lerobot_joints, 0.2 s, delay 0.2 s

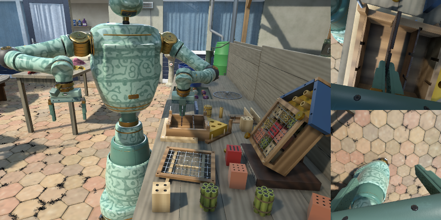R joints 62 75 -68 128 111 -105 97, 346 -330 164, 0 0 -100, -20 -98 0, 110. L joints 51 43 -64 117 123 -139 93, 337 209 104, -22 11 -97, 47 88 -1, 5. Torso joints 383. Base. Camera 1301 -296 514, -87 37 -34, 39 92 1
{"right_j1.pos": 62.1, "right_j2.pos": 75.3, "right_j3.pos": -68.4, "right_j4.pos": 128.1, "right_j5.pos": 110.6, "right_j6.pos": -105.4, "right_j7.pos": 96.6, "right_grip.pos": 100, "left_j1.pos": 51.4, "left_j2.pos": 43.1, "left_j3.pos": -64.2, "left_j4.pos": 117.3, "left_j5.pos": 122.6, "left_j6.pos": -139.4, "left_j7.pos": 92.5, "left_grip.pos": 5, "t1.pos": 382.6, "forward.pos": 0.0, "left.pos": 0.0, "turn_left.pos": 0.0}

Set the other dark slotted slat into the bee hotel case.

{"right_j1.pos": 62.1, "right_j2.pos": 75.4, "right_j3.pos": -68.4, "right_j4.pos": 128.1, "right_j5.pos": 110.6, "right_j6.pos": -105.3, "right_j7.pos": 96.6, "right_grip.pos": 100, "left_j1.pos": 49.9, "left_j2.pos": 42.4, "left_j3.pos": -64.3, "left_j4.pos": 116.4, "left_j5.pos": 120.2, "left_j6.pos": -139.0, "left_j7.pos": 91.7, "left_grip.pos": 0, "t1.pos": 382.6, "forward.pos": 0.0, "left.pos": 0.2, "turn_left.pos": 0.0}
